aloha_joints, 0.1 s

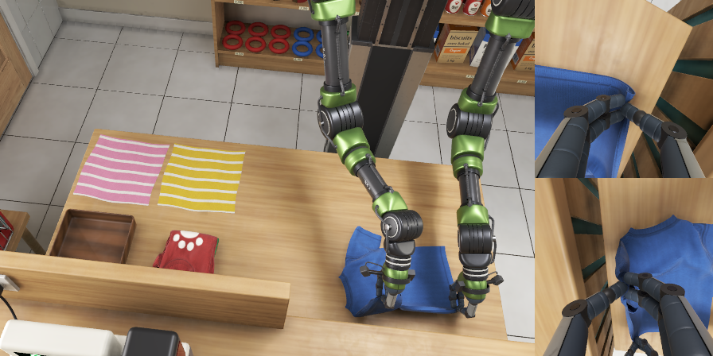R joints -27 20 75 -22 -52 -150, 629 19 126, 12 1 -99, -99 -7 -12, 0, tips 0 -4 141, 12 8 145, -12 7 144. L joints -1 7 81 -18 -41 -157, 606 241 61, 14 4 -99, 96 24 15, 0, tips 0 5 141, 12 -7 144, -12 -6 144. Torso joints 730. Base. Camera 1120 -280 1356, -56 -3 -83, -11 99 4
[-0.016, 0.120, 1.412, -0.307, -0.723, -2.733, 0.00, 0.000, 0.005, 0.141, 0.012, -0.007, 0.144, -0.012, -0.006, 0.144, -0.478, 0.344, 1.307, -0.377, -0.911, -2.617, 0.00, 0.000, -0.004, 0.141, 0.012, 0.008, 0.145, -0.012, 0.007, 0.144, 0.730, 0.000, 0.000, 0.000]

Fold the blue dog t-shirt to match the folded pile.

[-0.014, 0.096, 1.396, -0.319, -0.638, -2.729, 0.00, 0.000, -0.007, 0.135, 0.012, 0.004, 0.139, -0.012, 0.005, 0.139, -0.488, 0.286, 1.322, -0.432, -0.802, -2.574, 0.00, 0.000, 0.007, 0.135, 0.012, -0.003, 0.140, -0.012, -0.003, 0.139, 0.730, 0.000, 0.000, 0.000]
